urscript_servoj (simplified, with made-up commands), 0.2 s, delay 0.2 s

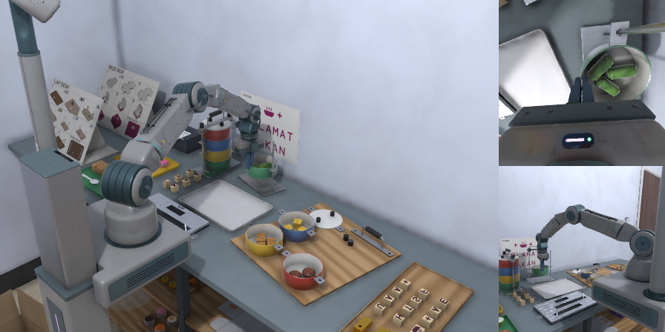R joints -21 66 -16 59 17 57 -71, 715 157 100, 0 0 -100, 97 -24 0, 2. Torso joints 607. Base. Camera -634 -1107 1091, 64 60 -47, 69 -73 1
servoj([-0.3672, 1.1461, -0.2803, 1.0245, 0.2988, 1.0033, -1.2466])
rq_move(250)
set_torso([0.607])
set_base([0.000, 0.000, 0.0000])

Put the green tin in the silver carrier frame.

servoj([-0.3679, 1.2209, -0.2824, 1.0048, 0.3211, 0.9450, -1.2538])
rq_move(255)
set_base([0.000, 0.000, 0.0002])
